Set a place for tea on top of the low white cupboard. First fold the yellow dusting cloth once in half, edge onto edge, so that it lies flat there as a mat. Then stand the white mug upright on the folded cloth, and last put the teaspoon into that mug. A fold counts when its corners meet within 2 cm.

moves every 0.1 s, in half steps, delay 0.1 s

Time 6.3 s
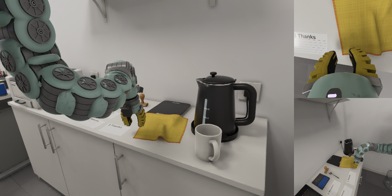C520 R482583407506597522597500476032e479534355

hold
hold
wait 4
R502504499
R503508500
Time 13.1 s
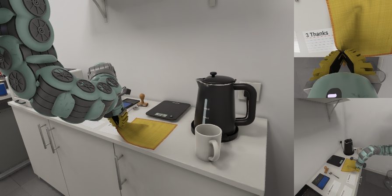C520 R466584407509597521591500457000e471536357

R559470480508514514500e539474462
R563470467509514516500
R562478449510514517500
R559488438511514519500
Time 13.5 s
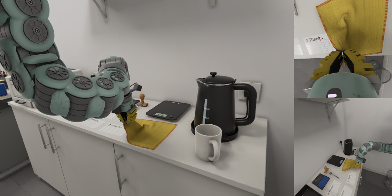C520 R477578403502597524586510450000e478532350

R557510439513510518500
R556528451512506516500
R543536464509502513500
R530530476507500510500
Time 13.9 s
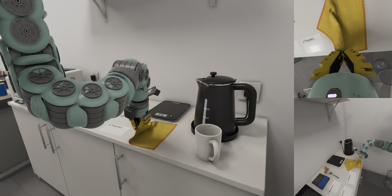C520 R490580391491594533579527445000e481533335

R515516487
R505506497501500502500
hold
hold
